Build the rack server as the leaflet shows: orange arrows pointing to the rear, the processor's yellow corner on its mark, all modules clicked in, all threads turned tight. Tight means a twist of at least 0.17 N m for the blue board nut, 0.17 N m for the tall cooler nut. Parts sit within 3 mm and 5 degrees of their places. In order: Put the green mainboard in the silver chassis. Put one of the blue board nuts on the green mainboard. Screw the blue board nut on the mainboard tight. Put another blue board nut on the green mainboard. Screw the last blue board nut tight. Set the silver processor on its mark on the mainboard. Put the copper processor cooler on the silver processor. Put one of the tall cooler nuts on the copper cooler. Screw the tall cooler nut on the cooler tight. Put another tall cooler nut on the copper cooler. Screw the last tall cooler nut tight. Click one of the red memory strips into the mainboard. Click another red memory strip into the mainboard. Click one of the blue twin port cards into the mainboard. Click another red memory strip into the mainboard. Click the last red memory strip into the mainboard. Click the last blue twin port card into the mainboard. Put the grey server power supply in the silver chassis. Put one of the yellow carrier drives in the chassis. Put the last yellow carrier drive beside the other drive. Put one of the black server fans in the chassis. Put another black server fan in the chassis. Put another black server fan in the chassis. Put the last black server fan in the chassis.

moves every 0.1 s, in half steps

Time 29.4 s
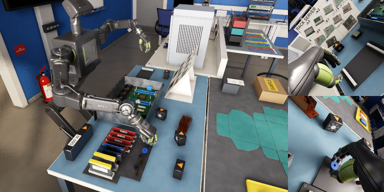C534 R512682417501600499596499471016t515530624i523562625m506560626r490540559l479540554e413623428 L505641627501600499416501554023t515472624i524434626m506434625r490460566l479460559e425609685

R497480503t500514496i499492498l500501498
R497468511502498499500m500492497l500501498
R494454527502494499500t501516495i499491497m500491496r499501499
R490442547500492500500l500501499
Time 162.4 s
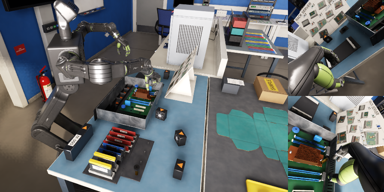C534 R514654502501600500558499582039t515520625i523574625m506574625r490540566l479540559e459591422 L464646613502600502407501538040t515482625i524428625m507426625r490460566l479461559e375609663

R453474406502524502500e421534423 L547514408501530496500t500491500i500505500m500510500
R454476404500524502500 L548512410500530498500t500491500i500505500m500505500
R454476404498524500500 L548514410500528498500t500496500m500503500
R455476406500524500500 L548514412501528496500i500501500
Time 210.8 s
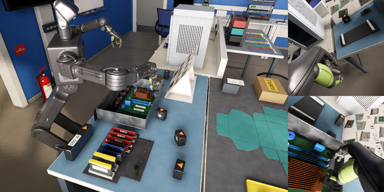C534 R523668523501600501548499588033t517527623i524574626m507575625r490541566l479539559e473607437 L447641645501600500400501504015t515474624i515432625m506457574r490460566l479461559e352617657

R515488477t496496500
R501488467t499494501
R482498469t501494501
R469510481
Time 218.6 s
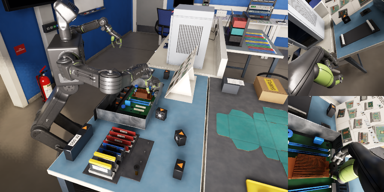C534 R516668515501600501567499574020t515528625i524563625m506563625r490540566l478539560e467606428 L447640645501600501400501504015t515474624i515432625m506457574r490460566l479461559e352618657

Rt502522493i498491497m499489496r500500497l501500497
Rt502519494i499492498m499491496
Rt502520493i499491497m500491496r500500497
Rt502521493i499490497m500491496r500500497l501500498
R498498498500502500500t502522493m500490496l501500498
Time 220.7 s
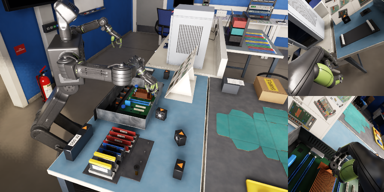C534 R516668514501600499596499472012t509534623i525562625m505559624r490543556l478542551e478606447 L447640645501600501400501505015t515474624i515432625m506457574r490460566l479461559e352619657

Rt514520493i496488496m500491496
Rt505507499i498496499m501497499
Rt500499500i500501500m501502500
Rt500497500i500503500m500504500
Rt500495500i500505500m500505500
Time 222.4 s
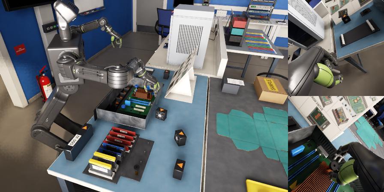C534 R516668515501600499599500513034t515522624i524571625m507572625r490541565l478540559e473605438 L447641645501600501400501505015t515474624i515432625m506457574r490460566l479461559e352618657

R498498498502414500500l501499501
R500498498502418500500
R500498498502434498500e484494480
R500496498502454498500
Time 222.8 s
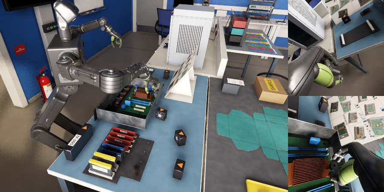C534 R516668515501600500575499566034t515522624i524571625m507572625r490540566l479539560e468605429 L447640645501600501400501504015t515474624i515432625m506457574r490460566l479461559e352619657

R500496498500476500500
R498498498500492500500
hold
hold
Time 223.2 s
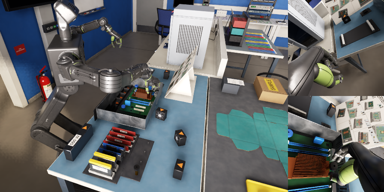C534 R516668515501600501568499574034t515522624i524571625m507572625r490540566l479539560e467605429 L447640645501600501400501504015t515474624i515432625m506457574r490460566l479461559e352619657

R498498498t500504500i500496500m500496500
hold
Rt500504500i500496500m500496500
Rt500503500i500496500m500496500
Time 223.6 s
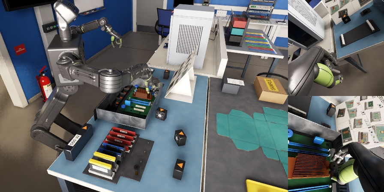C534 R516668515501600501568499574026t515526624i524567625m507568625r490540566l479539560e467605429 L447640645501600501400501504015t515474624i515432625m506457574r490460566l479461559e352619657

Rt500503500i500496500m500496500
Rt500503500i500496500m500496500
Rt500503500i500495500m500496500
Rt500499500i500495500m500496500
Rt499500500i499500500m499500500
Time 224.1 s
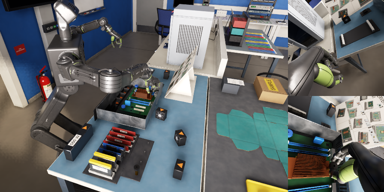C534 R516668515501600501568499574020t515528624i525562626m507563625r490540566l479539560e467605429 L447640645501600501400501504015t515474624i515432625m506457574r490460566l479461559e352619657

Rt501511497i499496498m499496498r500500499l500501498
Rt502524493i498491497m499491496r500500497l500500497
Rt504531488i498486495m500487494l501500497
Rt503529488m500487494r500500497l501500497
Rt502529488i497485494m500485493r500500497
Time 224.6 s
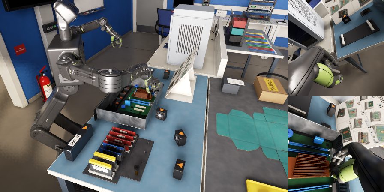C534 R516668515501600501568499573015t516532624i524562625m506562625r490540563l479539557e467605429 L447640645501600501400501504015t515474624i515432625m506457574r490460566l479461559e352619657

Rm499485494l500500497
R500498498500504500500r500500497l500500498
R500498498500512500500r500500497l500500498
R500498498500530498500i498485495l500501498
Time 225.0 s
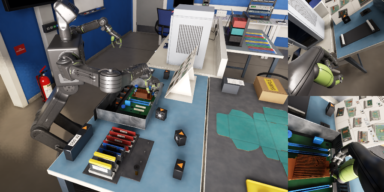C534 R516668515501600501571499571015t515531624i523561625m506562625r491540560l479539554e468605429 L447640645501600501400501504015t515474624i515432625m506457574r490460566l479461559e352619657

R501498496500548500500
R501498496500560500500i498486495m500485493r499501498l500501498
R499498496500566500500
R499498496500568500500t508528488l500501499
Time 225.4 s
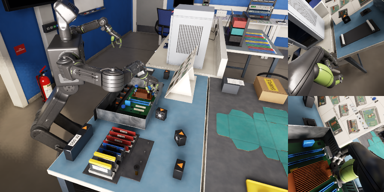C534 R516668515501600501593499537014t509532623i525559625m507563625r490540557l479540552e470605433 L447640645501600501400501504015t515474624i515432625m506457574r490460566l479461559e352619657

R499498496500568500500m499484492r500502499e527494545
R499498494498566500500t513527489m498483492l500501499
R500498492498566500500
R500496492500554500500t517527489i497490496m499481491r500502499
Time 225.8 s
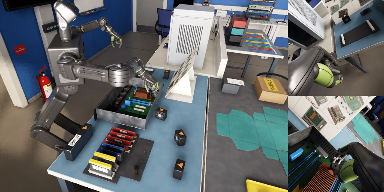C534 R516668516501600500599499489012t505534622i525557624m505564626r490542556l478541551e476605443 L447641645501600500400501504015t515474624i515432625m506457574r490460566l479461559e352619657

R498496489500538502500t518527489
R498496489498522502500t520527489
hold
Rt521527488m497480490
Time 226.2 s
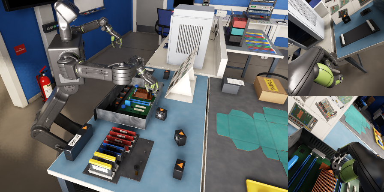C534 R516668515501600500596499472012t506534622i526557624m508564626r490544556l478542551e478606447 L447641645501600501400501504015t515474624i515432625m506457574r490460566l479461559e352619657

hold
Rt517523491i496491496m498484492
Rt506509498i498496499m500494498
Rt499499500i500501500m501501500
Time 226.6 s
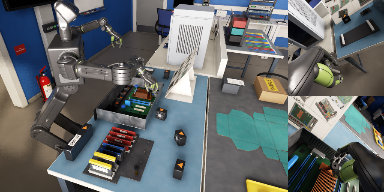C534 R516668515501600500596499472013t507533623i526558625m508565626r490544556l478542551e478606447 L447640645501600501400501504015t515474624i515432625m506457574r490460566l479461559e352619657

Rt499497500i500502500m501503500
Rt500495500i500505500m501504500
Rt504489501i501512500m500509500r500499502l500499501
Rt507490502i499513500m499505500r500498506l501498505
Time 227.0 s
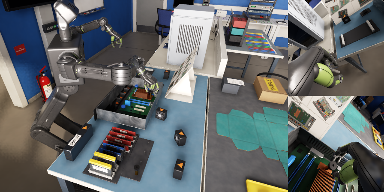C534 R516668514501600499596499471029t508525623i527567625m508572626r490543557l478541551e478605447 L447640644501600501400501505015t515474624i515432625m506457574r490460566l479461559e352619657

Rt507494501i497510500m498502499r500498504l500498504
Ri497503500r500498506l501499506
Rt503500500i498499500r500499505
Rr500499505l501500504
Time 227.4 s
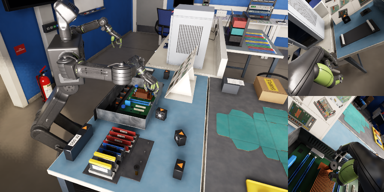C534 R516668514501600499596499471035t514522624i524572625m507572625r490540564l479539558e478605447 L447641645501600500400501504015t515474624i515432625m506457574r490460566l479461559e352619657

Rr500500502l500500502
Rr500500501
Rr500500501l500500501
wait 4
R498494498
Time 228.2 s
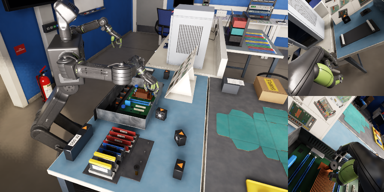C534 R516668514501600499596499471035t515522624i524572625m507572625r490540566l479539560e478605447 L447640645501600501400501504015t515474624i515432625m506457574r490460566l479461559e352619657

R498488498
R496480489500498500500e494484489
R495474476500496500500
R492476453500492500500
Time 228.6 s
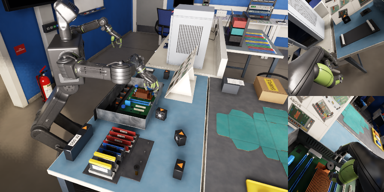C534 R516664512501600499596499473035t515522624i524572625m507572625r490540566l479539560e477603445 L447640645501600501400501504015t515474624i515432625m506457574r490460566l479461559e352618657

R489482428500490500500
R488488405502486500500
R486494395502484500500e426504398
R485496392500482500500e415508401
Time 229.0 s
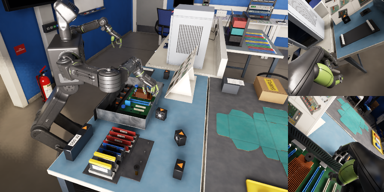C534 R514662494501600500598499482035t515522624i524572625m507572625r490540566l479539560e465603425 L447640645501600501400501505015t515474624i515432625m506457574r490460566l479461559e352618657

R485498392500482500500e407516410
R485498392500484500500e401522419
R485500392500484500500e395522430
R485500390500482500500
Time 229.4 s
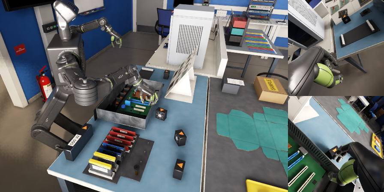C534 R511662471501600500600499495035t515522624i524572625m507572625r490540566l479539560e443607407 L447640645501600501400501505015t515474624i515432625m506457574r490460566l479461559e352618657

R485500392500482500500
R485498392500484500500
R485502390498484500500
R485504392498482500500
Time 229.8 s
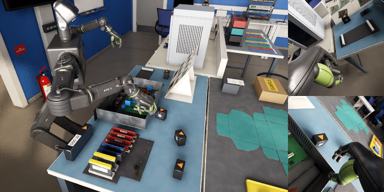C534 R507662447502600500600498508035t515522624i524572625m507572625r490540566l479539560e421613399 L446640645501600501400501504015t515474624i515432625m506457574r490460566l479461559e352618657

R487506393500482500500
R487508393500482500500
R486508395498482500500e455516498
R486510395498482502500e469514499
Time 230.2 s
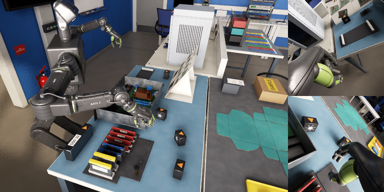C534 R505664424502600501598498521035t515522624i524572625m507572625r490540566l479539560e408616397 L446640644501600501400501504015t515474624i515432625m506457574r490460566l479461559e352618657

R486510395500482500500e482510500
R486510395500482500500e485510501
R486508395498482500500e502508500
R488508397498482500500e512502501
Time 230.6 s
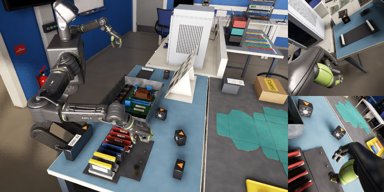C534 R502666400502600501594498534035t515522624i524572625m507572625r490540566l479539560e405618397 L446640644501600501400501504015t515474624i515432625m506457574r490460566l479461559e352618657

R488510397498482500500e522498501
R489508403498484500500e533492501
R488508415498486502500e538490502
R493504439498490500500e536492502
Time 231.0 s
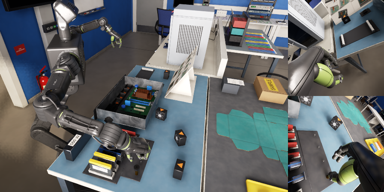C534 R499668379501600501589498545035t515522624i524572625m507572625r490540566l479539560e412617398 L446640644501600501400501504015t515474624i515432625m506457574r490460566l479461559e352618657

R496504462498494500500
R498502481
hold
hold
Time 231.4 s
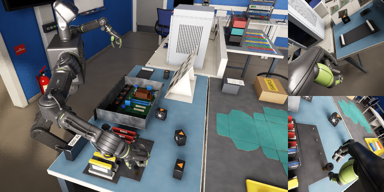C534 R499669374502600501588498547035t515522624i524572625m507572625r490540566l479539560e415616398 L447640644501600501400501505015t515474624i515432625m506457574r490460566l479461559e352618657

hold
hold
hold
R501498504
R503498507
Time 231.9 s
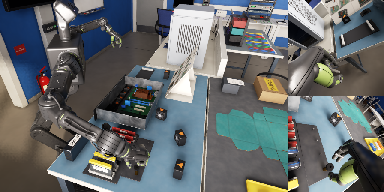C534 R499669374502600500588498547035t515522624i524572625m507572625r490540566l479539560e415616398 L446640644501600501400501504015t515474624i515432625m506457574r490460566l479461559e352618657

hold
hold
R500502502m500501500
R500506500
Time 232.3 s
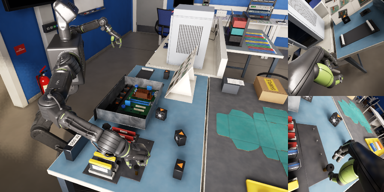C534 R499670374502600500588498547035t515522624i524572625m507572625r490540566l479539560e415616398 L446640644501600501400501504015t515474624i515432625m506457574r490460566l479461559e352618657

R500510500
R502516500
R502518502
R500518500500498500500
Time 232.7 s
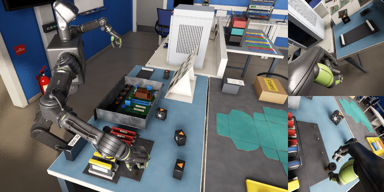C534 R499674374502600501588498547036t515522624i524572625m507573625r490540566l479539560e416616398 L446640644501600501400501504015t515474624i515432625m506457574r490460566l479461559e352618657

R500512500
R500506502
R500502502
hold
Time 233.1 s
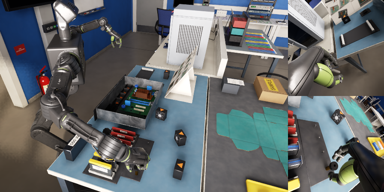C534 R499675374502600501588498548036t515522624i524572625m507573625r490540566l479539560e417616398 L446640644501600501400501504015t515474624i515432625m506457574r490460566l479461559e352618657

hold
hold
Rt500505500i500496500m500495500
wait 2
Rt500504500i500496500m500495500
Rt500503500m500495500
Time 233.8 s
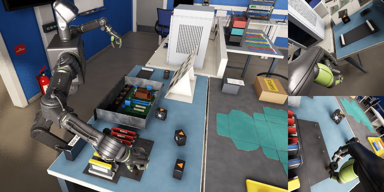C534 R499675374502600501588498548026t515527624i524568625m507567625r490540566l479539560e417616398 L446640644501600501400501504015t515474624i515432625m506457574r490460566l479461559e352618657

Rt500504500i500496500
Rt500504500i500496500m500495500
Rt500499500i500496500m499500500
Ri500496500
